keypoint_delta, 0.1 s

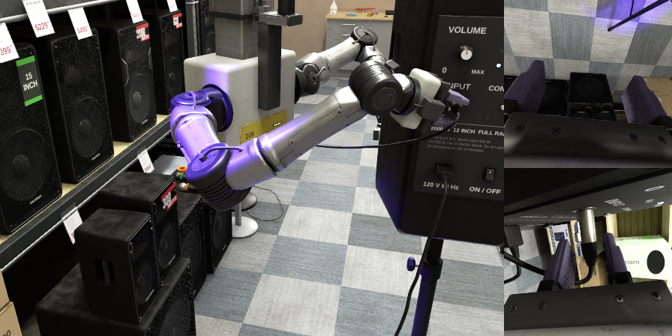R 367 275 847, 91 31 27, 34 -94 -5, 35. L 460 657 1512, 3 100 -6, -33 -5 -94, 94. Base. Camera 1806, 0 42 91, 100 0 0

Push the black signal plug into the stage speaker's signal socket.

R499499500499500500499500500 L500500500 B500500500
